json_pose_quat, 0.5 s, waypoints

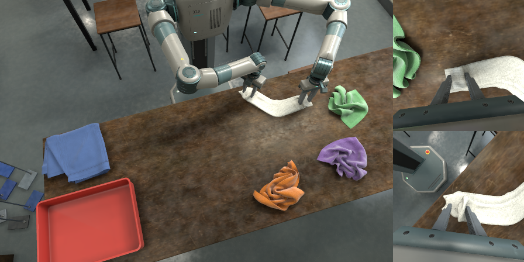R 471 139 23, 0 0 -100, 82 58 0, 42. L 608 411 24, 9 0 -100, 0 -100 0, 42. Base. Camera 1141 -300 1238, -40 7 -91, 27 96 -4
{"right": {"position": [0.471, 0.139, 0.023], "rotation": [0.000, 0.460, 0.888, -0.001], "gripper": 0.042}, "left": {"position": [0.608, 0.411, 0.024], "rotation": [0.001, 0.999, 0.001, 0.046], "gripper": 0.042}, "base": [0.000, 0.000, 0.000]}

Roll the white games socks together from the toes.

{"right": {"position": [0.472, 0.137, 0.065]}, "left": {"position": [0.607, 0.410, 0.066]}}
